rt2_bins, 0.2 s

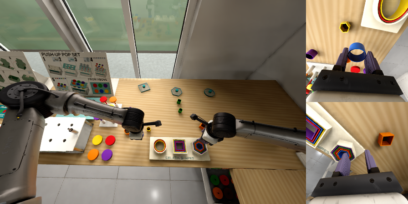R 390 -245 82, 0 0 -100, 88 -48 0, 41. L 375 96 88, 0 0 -100, -100 -7 0, 45. Base. Camera 229 7 627, 54 5 -84, 10 -100 0

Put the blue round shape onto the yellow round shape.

0 162 114 125 128 128 118 145 116 98 135 128 128 128 134 128 128 128
